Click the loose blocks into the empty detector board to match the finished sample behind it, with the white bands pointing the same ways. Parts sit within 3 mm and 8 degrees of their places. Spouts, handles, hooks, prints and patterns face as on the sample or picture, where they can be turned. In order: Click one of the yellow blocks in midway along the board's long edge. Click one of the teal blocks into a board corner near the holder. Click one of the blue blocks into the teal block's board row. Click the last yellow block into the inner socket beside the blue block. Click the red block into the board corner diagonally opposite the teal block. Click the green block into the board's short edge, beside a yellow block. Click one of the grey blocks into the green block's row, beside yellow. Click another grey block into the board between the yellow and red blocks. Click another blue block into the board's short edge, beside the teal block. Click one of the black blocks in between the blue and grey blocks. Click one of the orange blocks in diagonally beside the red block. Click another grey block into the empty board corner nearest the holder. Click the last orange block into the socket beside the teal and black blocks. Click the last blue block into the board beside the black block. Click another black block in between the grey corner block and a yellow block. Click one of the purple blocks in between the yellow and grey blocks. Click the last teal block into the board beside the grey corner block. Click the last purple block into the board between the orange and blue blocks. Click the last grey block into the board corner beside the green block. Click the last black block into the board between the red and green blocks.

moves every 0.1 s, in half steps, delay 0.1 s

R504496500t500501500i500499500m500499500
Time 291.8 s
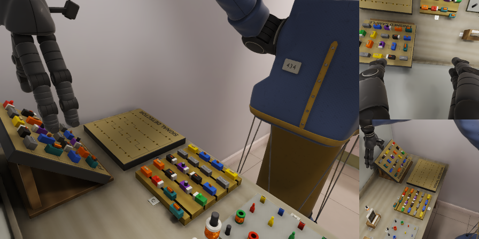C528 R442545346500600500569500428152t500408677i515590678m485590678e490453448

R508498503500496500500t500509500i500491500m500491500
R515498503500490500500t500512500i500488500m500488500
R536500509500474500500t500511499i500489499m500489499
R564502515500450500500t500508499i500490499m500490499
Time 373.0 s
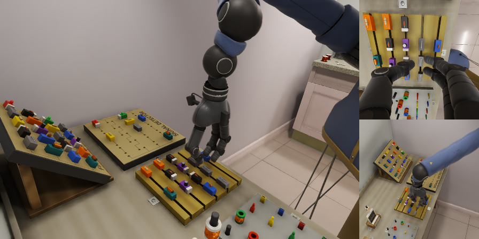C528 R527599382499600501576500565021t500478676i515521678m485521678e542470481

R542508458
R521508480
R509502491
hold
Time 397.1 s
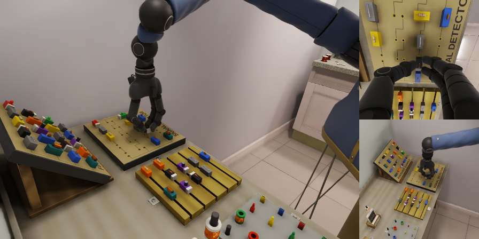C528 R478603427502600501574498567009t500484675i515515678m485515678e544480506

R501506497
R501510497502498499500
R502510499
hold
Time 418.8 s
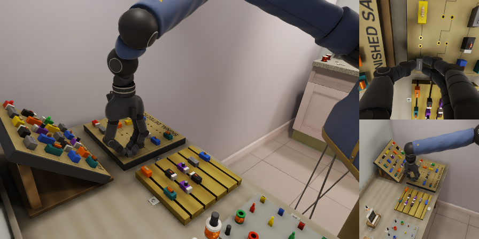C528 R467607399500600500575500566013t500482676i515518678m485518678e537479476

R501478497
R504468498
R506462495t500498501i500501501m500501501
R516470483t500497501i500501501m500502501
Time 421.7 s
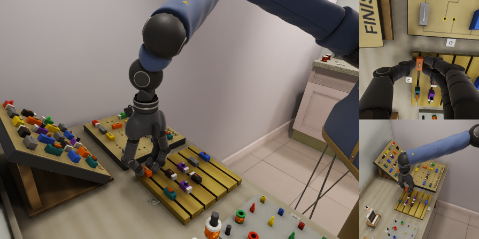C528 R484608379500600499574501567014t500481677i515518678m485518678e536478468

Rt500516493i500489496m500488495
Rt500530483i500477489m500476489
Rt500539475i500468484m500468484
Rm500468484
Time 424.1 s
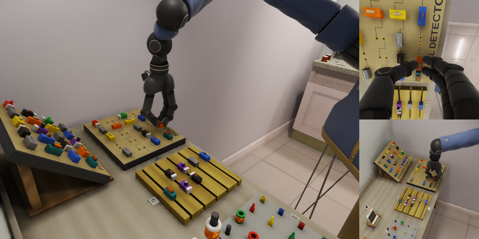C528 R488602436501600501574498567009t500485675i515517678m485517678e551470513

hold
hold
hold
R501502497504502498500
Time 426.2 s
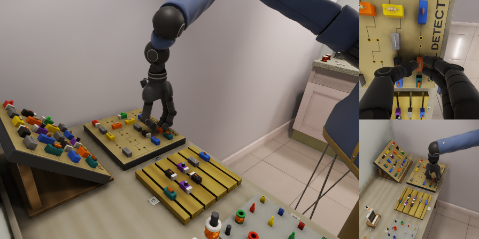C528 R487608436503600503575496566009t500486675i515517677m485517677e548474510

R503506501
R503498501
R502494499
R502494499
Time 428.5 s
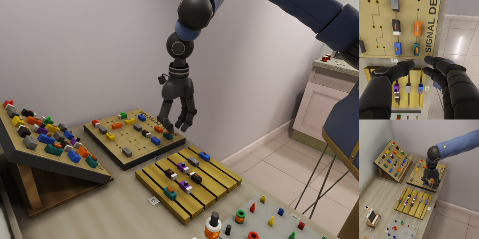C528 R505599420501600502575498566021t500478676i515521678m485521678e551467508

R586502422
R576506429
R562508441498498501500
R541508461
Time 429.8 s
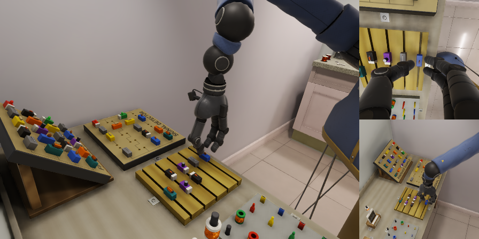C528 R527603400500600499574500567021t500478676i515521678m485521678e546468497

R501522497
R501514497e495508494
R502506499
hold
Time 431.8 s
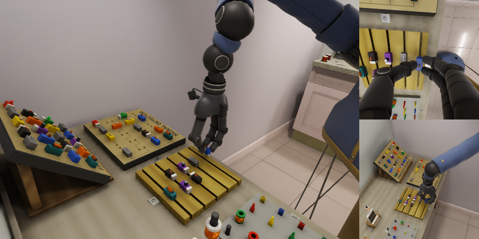C528 R526600401500600499575501566009t500485675i515516677m485516678e547467498

R445468515500536500500e505496511
R414484526500562500500e497514511
R393494532499580498500e487534514
R381498536499590498500e482542509
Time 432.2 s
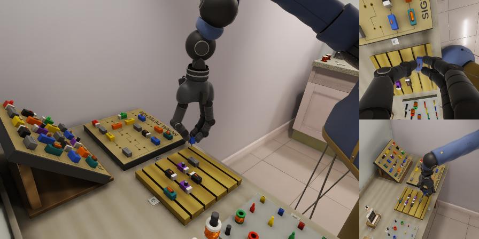C528 R512595405500600499593500537009t500485675i515516677m485516677e548466500

R379498535500594500500e478544500
R379498535503594501500e476544492
R385500534503592501500e476544488
R393504532500590500500e474546484
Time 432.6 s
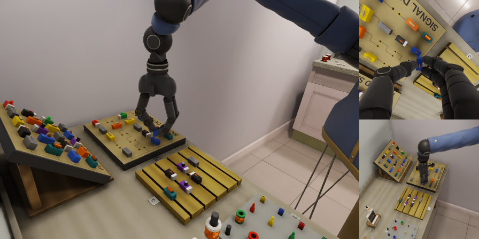C528 R485595413501600499595498469009t500485675i515516677m485516677e544475501

R411510528501576502500
R443520516501550502500
R471524506501528502500
R489518501502512504500
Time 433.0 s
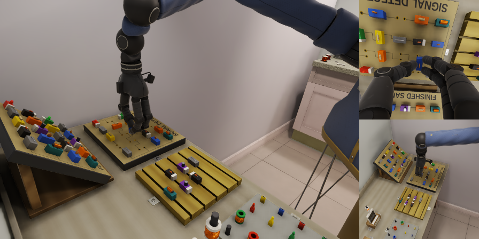C528 R468598418502600498569497428009t500485675i515516677m485516677e540483498

R499510498
hold
hold
hold
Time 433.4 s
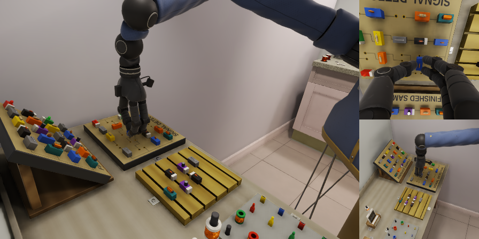C528 R467601418500600498567499426009t500485675i515516677m485516677e539486498

R504506498503498501500
R505512497504496503500
R504512498
R502508499
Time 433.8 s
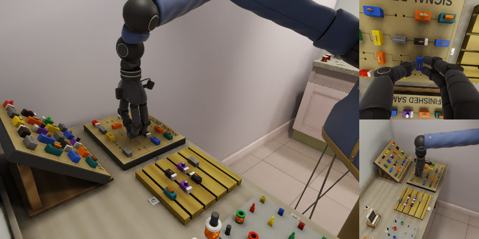C528 R468603418499600500568500427009t500485675i515516677m485516677e538486497

R502508499
R504508498
hold
hold
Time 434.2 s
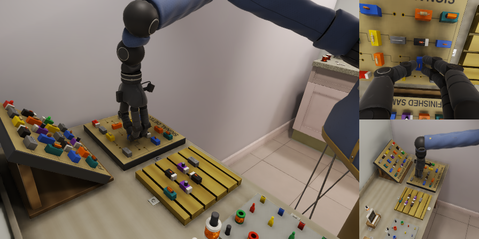C528 R468605418499600500568500427009t500485675i515516677m485516677e538487498

hold
R501508497
R502518499
R504524498
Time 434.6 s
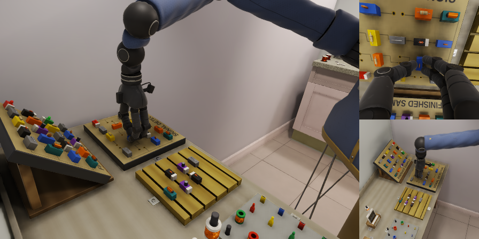C528 R468606418499600500568501427009t500485675i515516677m485516677e538488498

R504524500t500535479i500469484m500468483
R504528500t500536478i500470486m500469485
R503532501
R504532500
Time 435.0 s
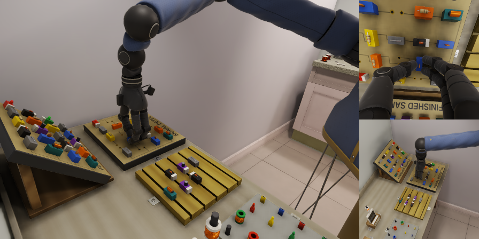C528 R468608418499600500568501427009t500484675i515516677m485515677e537490498

R504530500
R504518498502498499500e496506493
R504506498e498498492
R504498498e500498496
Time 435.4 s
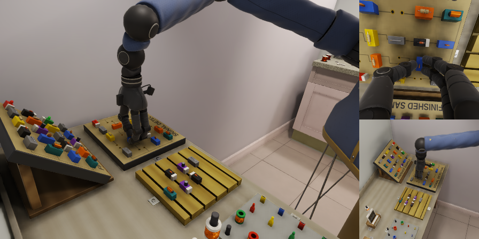C528 R468607418499600500569500427009t500484675i515516677m485515677e537489498

R503494496
R503494496
hold
hold
R503496496500500500500t500520491i500484494m500484494
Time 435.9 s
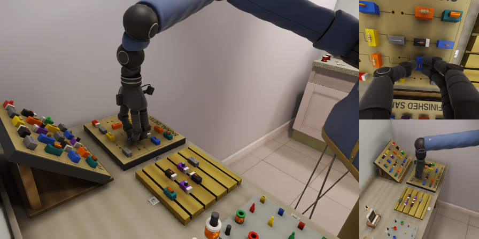C528 R468607418499600500569501427009t500484675i515516677m485515677e538488497

Rt500501500i500499500m500499500
Rt500499500i500501500m500501500
R502494499t500498500i500503500m500503500
R502488499t500499499
R501478497t500500499
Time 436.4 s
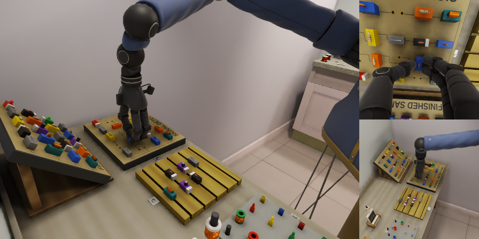C528 R468607418499600500569500427014t500481676i515518678m485517678e538488497

R503468496m500502500
R506464495500498500500t500498501i500501500m500502500
R520470485500490500500t500497501m500502500
R535480471500476500500t500497501i500501500
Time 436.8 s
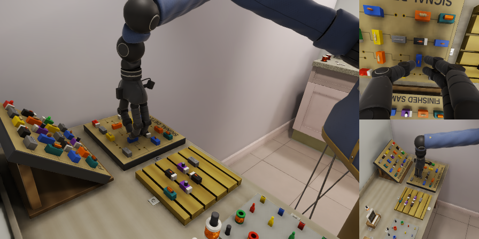C528 R468601418499600500569500428016t500481675i515520678m485520678e539485497

R556490451502456499500t500498501i500501500
R575496432502436499500e503472471
R585498425500426500500e504468469
R589496423500424500500
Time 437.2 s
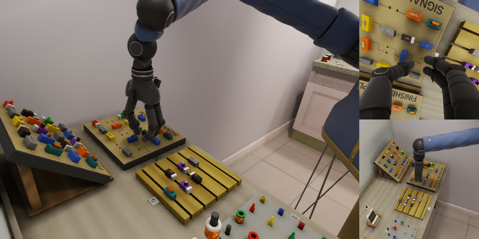C528 R479599408499600500588501453021t500478676i515521678m485521678e540480494

R590498425500424500500
R590500425499422498500
R587500424499422498500e502476452
R585500425499422498500
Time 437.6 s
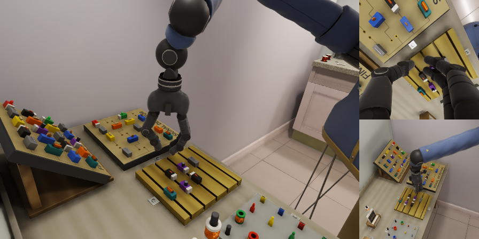C528 R499599392499600500600501509021t500478677i515521678m485521678e541473486

R581504429499428498500
R567508443500438500500
R542508463500458500500
R523506479499476498500
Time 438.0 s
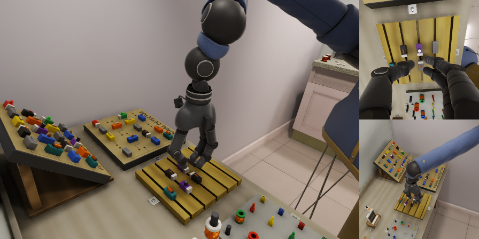C528 R515600378499600500581501559021t500478677i515521678m485521678e542468475

hold
hold
R502498499
hold
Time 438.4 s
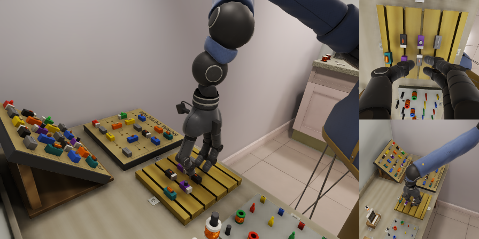C528 R518601376500600499574501567021t500478677i515521678m485521678e542468473

hold
R501506497
R502514499
R502522499
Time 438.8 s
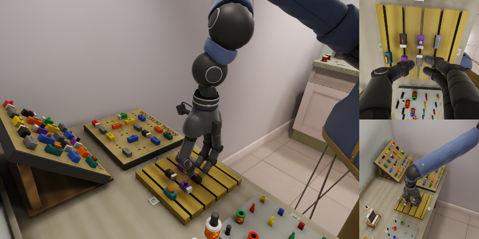C528 R518602375500600499574501567021t500478677i515521678m485521678e541468473

R502524499e492514493
R502522499
R502514499
R502506499
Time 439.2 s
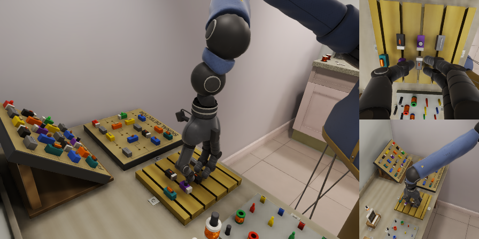C528 R518607376500600499574500567021t500478677i515521678m485521678e540471472

hold
hold
Rt500504500i500497500m500496500
Rt500505500i500496500m500495500
Rt500505500i500496500
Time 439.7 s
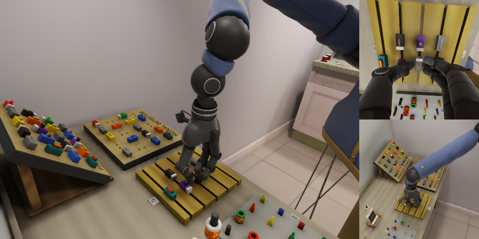C528 R518608376500600499574501567017t500480677i515519678m485519678e540472472

Rt500505500i500496500m500495500
Rt500507497i500495498m500495498
Rt500522489i500484493m500483492
Rt500535479i500473487m500472486
Rt500538476i500470485m500469484
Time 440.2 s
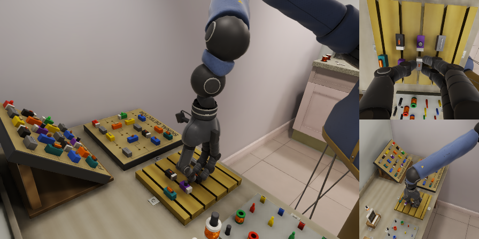C528 R518608376500600499574501567010t500484676i515516677m485516677e540472472

R503496496i500469485
R503488496m500469484
R501474497t500536478
R502460499
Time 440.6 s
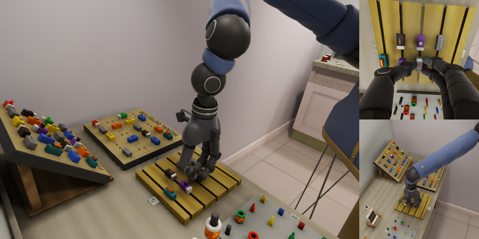C528 R518606376500600499574501567009t500485675i515516677m485516677e540471472

R498450501
R486450507
R468460516
R442478532e507492514
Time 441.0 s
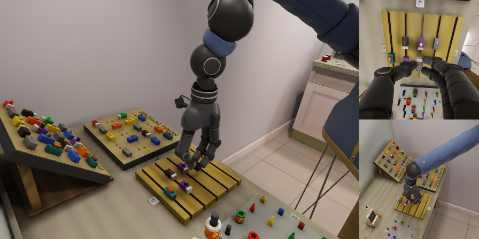C528 R516597377500600499574501567009t500485675i515516677m485516677e543466474

R417490545502500499500e503500514
R405494551e498508514
R402498555e495512512
R399498556e494514505
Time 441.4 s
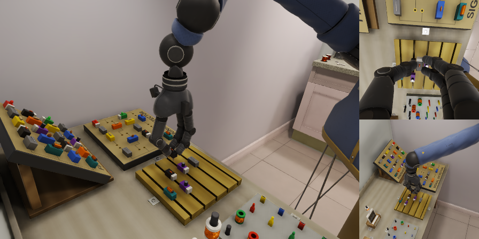C528 R498595387501600500574500567009t500485675i515516677m485516677e544465478

R400496556503500501500e493514499
R400496556e489516492
R400498556e487518488
R406502553e486522482
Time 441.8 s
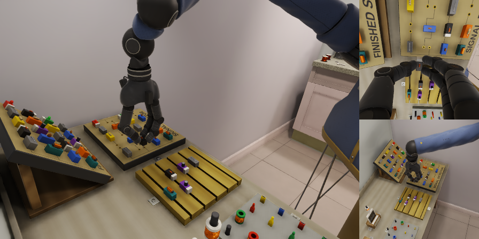C528 R475595399502600500574499567009t500485675i515516677m485516677e542467478

R416508547501500502500
R439516534
R464522518
R487520505501500502500
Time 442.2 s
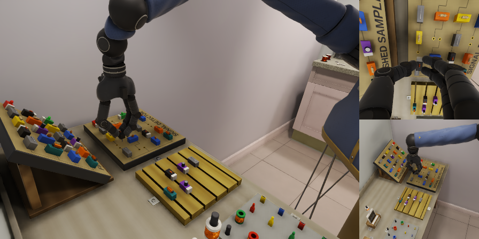C528 R459598409502600500574498567009t500485675i515516677m485516677e540472475

R498516501
R502508499
hold
hold
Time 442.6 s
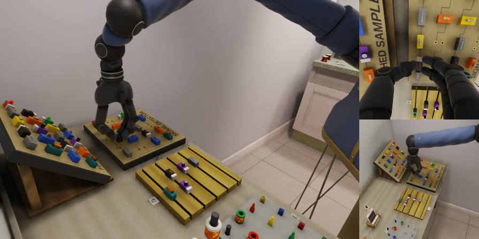C528 R458601409502600501574498567009t500485675i515516677m485516677e538475475

hold
R501504497
R500512496502500499500
R500512496
R501508497
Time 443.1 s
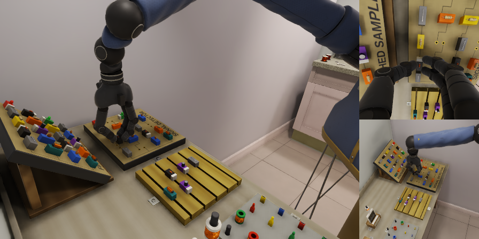C528 R457603409502600501574498567009t500485675i515516677m485516677e538476474

R504506498
R504508498
hold
hold
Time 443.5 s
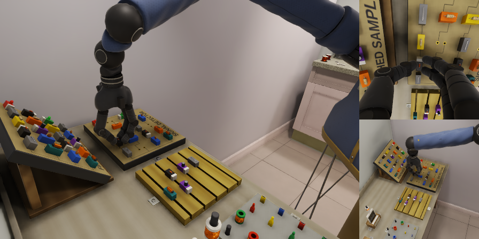C528 R457605409502600501574498567009t500485675i515516677m485516677e537477474

hold
R502508499
R502518499
R502524499
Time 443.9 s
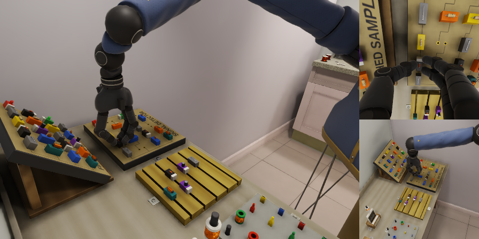C528 R457607409502600501574498567009t500485675i515516677m485516677e537478474

R504524498
R504528500
R504532500e488532504
R504532500e487538509
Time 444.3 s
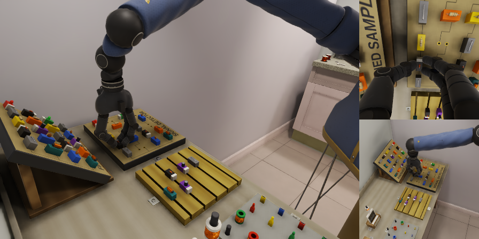C528 R457608409501600501574498567009t500485675i515516677m485516677e536479474

R504530500e487538509
R504520500e492524506
R504506498e496512502
R504500498
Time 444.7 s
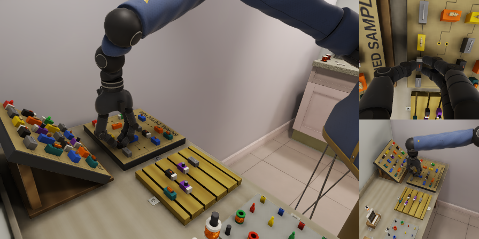C528 R457608409502600502574498567009t500485675i515516677m485516677e535482475

R504494498
hold
hold
hold
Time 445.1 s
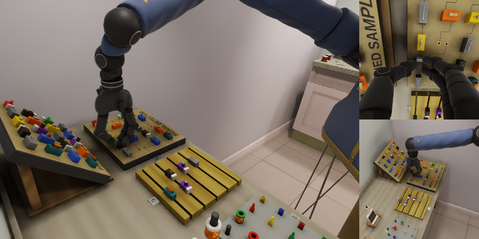C528 R457607409502600502574498567009t500485675i515516677m485516677e536482476

R501494497
Rt500520491i500484494m500484494
R503496496t500499500i500499500m500499500
Rt500499500i500501500m500501500
Rt500498500i500502500m500502500
R501492497
R502482499
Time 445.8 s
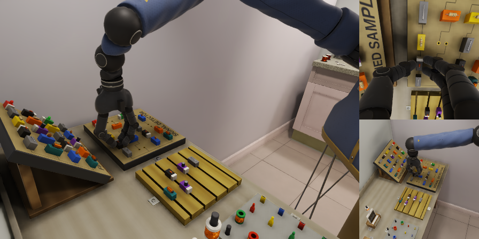C528 R457607409502600501574498567014t500482676i515519678m485518678e536481476

R502472499t500500499i500500499m500500499
R504464498t500499500m500501500
R512464489t500497501i500501500m500502500
R528474476t500497501i500502500
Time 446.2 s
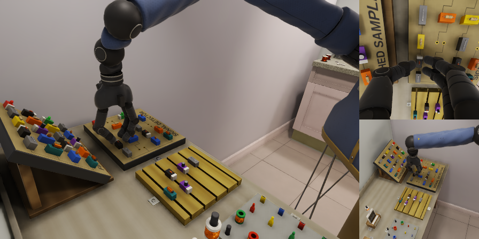C528 R457602409502600501574498567015t500482675i515519677m485519677e537479476

R549486459500502500500t500497501i500502501
R571494441
R585498429500502500500
R593498423500504500500m500501500
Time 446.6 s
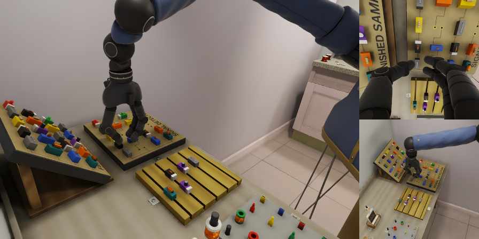C528 R467599401501600501575498567020t500478676i515521678m485520678e538475477

R595498422498504501500t500499500e500496487
R595498422e499496480
R594498425500502500500e496500475
R594502425499504498500e494504471
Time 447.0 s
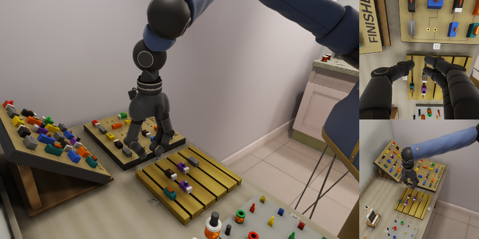C528 R488599385500600501576500565021t500477676i515521678m485521678e539473474

R587506428497504499500
R579508435
R559508452500502500500
R536506470
